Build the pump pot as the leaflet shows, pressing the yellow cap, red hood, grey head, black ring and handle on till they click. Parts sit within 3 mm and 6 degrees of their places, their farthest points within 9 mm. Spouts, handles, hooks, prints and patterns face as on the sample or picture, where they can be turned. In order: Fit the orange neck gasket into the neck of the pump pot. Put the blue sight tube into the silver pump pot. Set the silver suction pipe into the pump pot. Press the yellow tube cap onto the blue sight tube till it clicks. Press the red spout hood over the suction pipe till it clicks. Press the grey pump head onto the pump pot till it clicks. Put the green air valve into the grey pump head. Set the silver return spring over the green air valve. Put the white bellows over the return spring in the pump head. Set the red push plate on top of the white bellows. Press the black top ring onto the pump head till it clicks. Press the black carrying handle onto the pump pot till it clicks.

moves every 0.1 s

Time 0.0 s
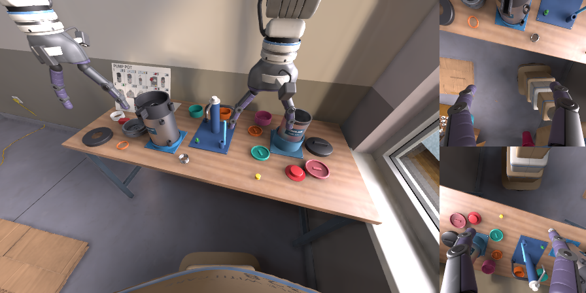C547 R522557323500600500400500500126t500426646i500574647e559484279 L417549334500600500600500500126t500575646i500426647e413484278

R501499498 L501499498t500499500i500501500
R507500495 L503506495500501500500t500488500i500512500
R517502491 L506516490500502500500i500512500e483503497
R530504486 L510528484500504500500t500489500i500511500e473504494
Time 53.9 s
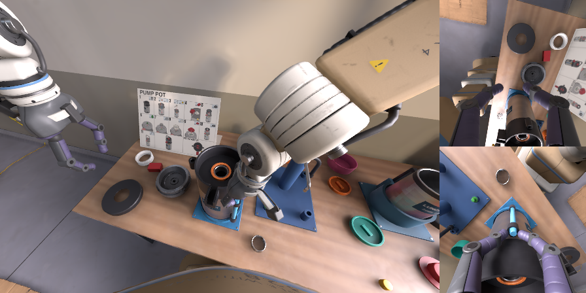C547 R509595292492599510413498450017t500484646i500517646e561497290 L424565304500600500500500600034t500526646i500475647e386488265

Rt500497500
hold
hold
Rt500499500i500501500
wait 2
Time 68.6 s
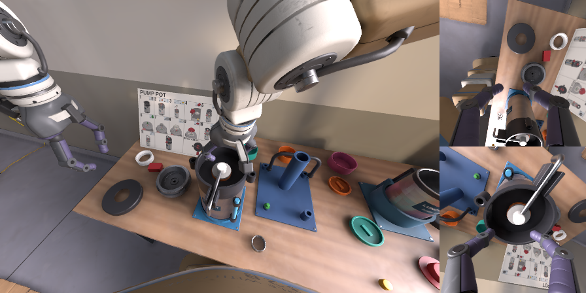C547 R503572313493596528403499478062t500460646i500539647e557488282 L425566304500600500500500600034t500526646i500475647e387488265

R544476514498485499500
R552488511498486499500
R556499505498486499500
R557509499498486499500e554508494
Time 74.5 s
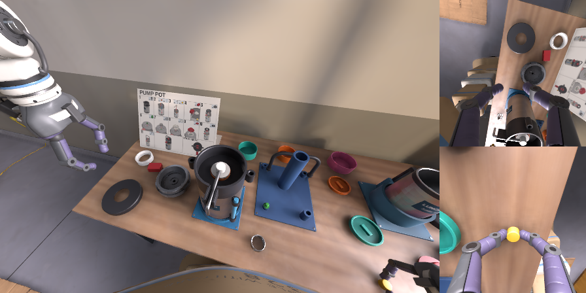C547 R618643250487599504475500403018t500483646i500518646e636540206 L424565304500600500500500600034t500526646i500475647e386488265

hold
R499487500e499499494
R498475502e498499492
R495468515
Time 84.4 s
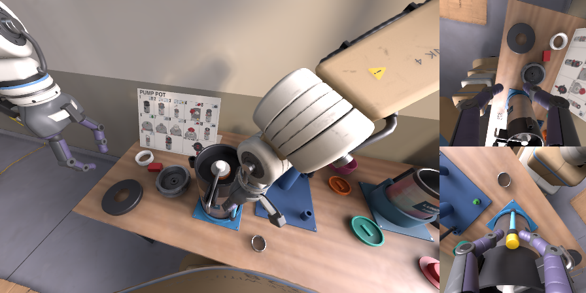C547 R510596290494599512414500450032t500474645i500523646e561501293 L425565304500600500500500600034t500526646i500475647e387488265

Rt500499501i500505501
Ri500499500
Rt500502501
Rt500502501i500497500
Rt500502500
Ri500498500
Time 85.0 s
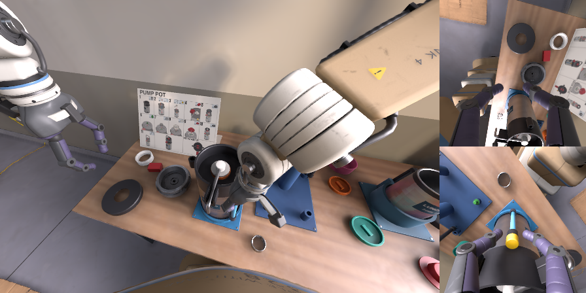C547 R510596290494599511414500450033t500475646i500525647e561501293 L425565304500600500500500600034t500526646i500475647e386488265

Rt500501500
Rt500501500i500499500
hold
Ri500499500
Rt500501500i500499500
hold
R499494503
R495489509501500501500
R494485510
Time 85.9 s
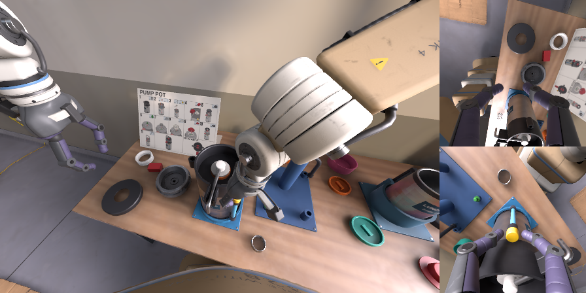C547 R509593292493599512414500450030t500476646i500523647e561500293 L425565304500600500500500600034t500526646i500475647e386488265

R496486507
R498490504
R500495501
hold
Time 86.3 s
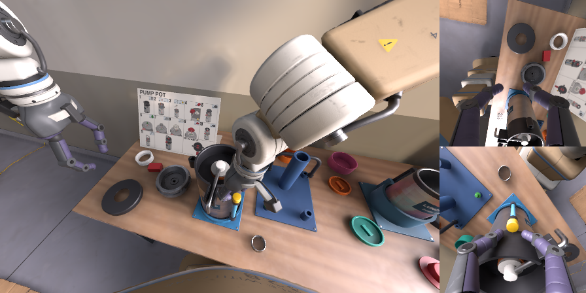C547 R508590294493599512414500450030t500476646i500523647e561499292 L425565304500600500500500600034t500526646i500475647e387488265

hold
R502499496t500502500i500497500
R504498494t500505500i500494500
hold
Rt500505500i500494500
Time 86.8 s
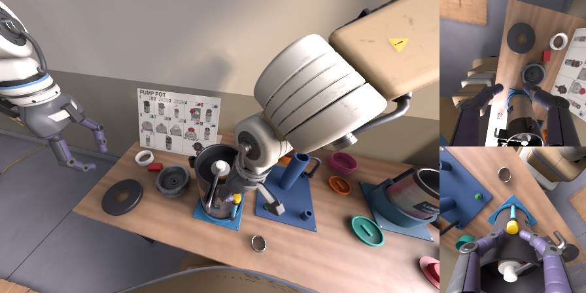C547 R509590293493599512414500450022t500480646i500519647e562498292 L425565304500600500500500600034t500526646i500475647e387488265

Rt500505500i500494500
Rt500505500i500494500
Rt500505500i500494500
Rt500505500i500494500
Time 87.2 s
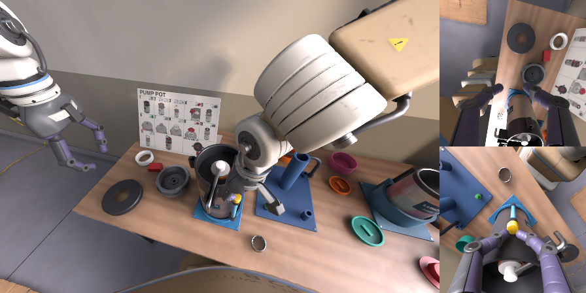C547 R508590293493599512414500450011t500485646i500513647e562498292 L425565304500600500500500600034t500526646i500475647e387488265

Rt500505500i500494499
Rt500505500i500494499
Rt500505500i500495500
Rt500503500i500499500
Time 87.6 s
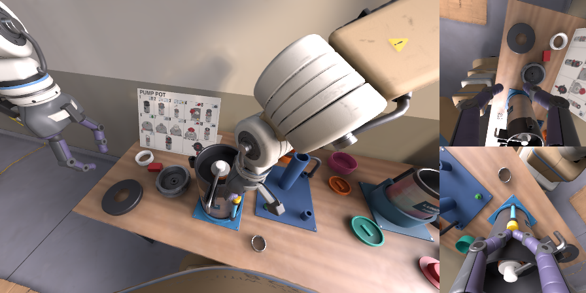C547 R508590293493599512414500450000t500492646i500507647e562498292 L425565304500600500500500600034t500526646i500475647e387488265

Rt500508497i500488495
R501502499t500512494i500482491
R501504498t500513494i500480490
R501505498t500506497i500490496
R501506499t500507497i500488495
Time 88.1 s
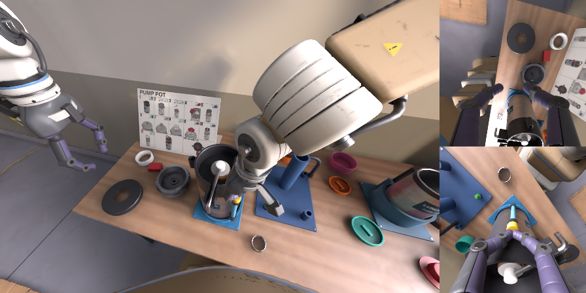C547 R508591293493599512414500450000t500494646i500505646e562499292 L425565304500600500500500600034t500526646i500475647e386488265

R501508499t500518490i500473484
R501510499t500528482i500461471
R501511499t500528481i500460469
R501511499t500528482i500461470
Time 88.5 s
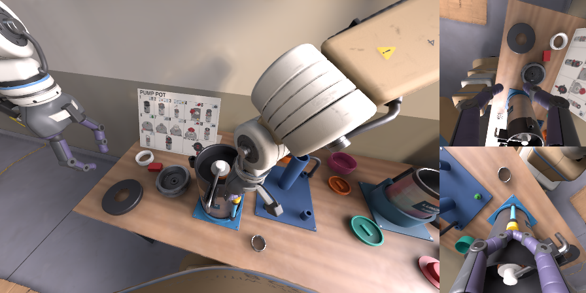C547 R508592293493599513413500450000t500495645i500504645e561499293 L425565304500600500500500600034t500526646i500475647e387488265

hold
Rt500527483
R502508499
R502505499
R502503499
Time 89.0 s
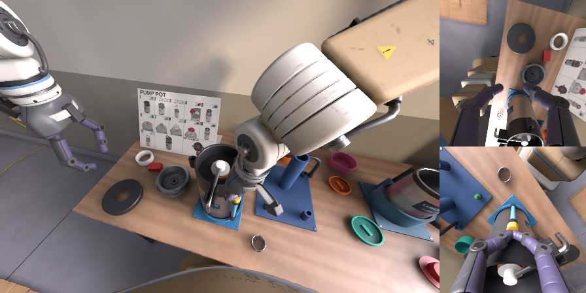C547 R508592293493599512413500450000t500495644i500504645e562499293 L425565304500600500500500600034t500526646i500475647e387488265

R502501499
R502501498
hold
hold
R502499498t500523486i500465475
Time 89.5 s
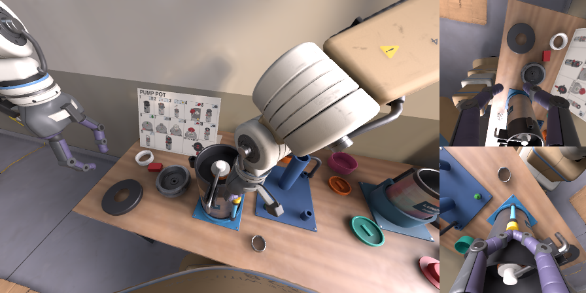C547 R508591293493599512414500450000t500495644i500504645e562499292 L425565304500600500500500600034t500526646i500475647e387488265

R502497498t500508494i500484489
Rt500488500i500509499
Rt500482501i500519501
Rt500484502
